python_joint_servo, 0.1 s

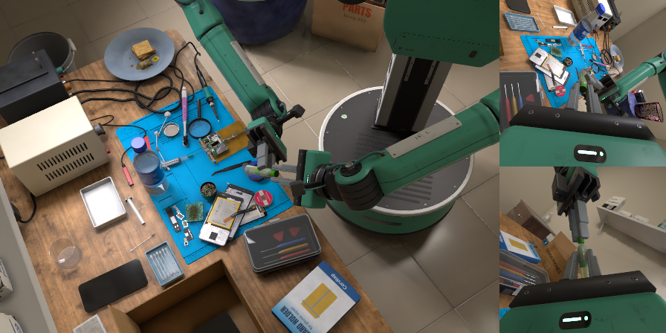R joints 86 77 -121 124 -67 -62 -102, 581 -350 183, 92 19 34, -19 -54 82, 18. L joints 109 -15 -124 52 8 52 136, 602 -316 210, -27 -77 -58, -85 -9 52, 14. Torso joints 501. Camera 1106 -202 1130, -48 -17 -86, -25 97 -5
right.servo_j([1.504, 1.342, -2.114, 2.169, -1.177, -1.087, -1.783])
right.gripper.move(0.018)
left.servo_j([1.902, -0.258, -2.167, 0.906, 0.131, 0.901, 2.381])
left.gripper.move(0.014)
torso.move(0.501)

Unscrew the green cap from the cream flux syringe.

right.servo_j([1.505, 1.342, -2.114, 2.169, -1.179, -1.084, -1.784])
right.gripper.move(0.000)
left.servo_j([1.912, -0.262, -2.183, 0.911, 0.158, 0.897, 2.483])
left.gripper.move(0.000)
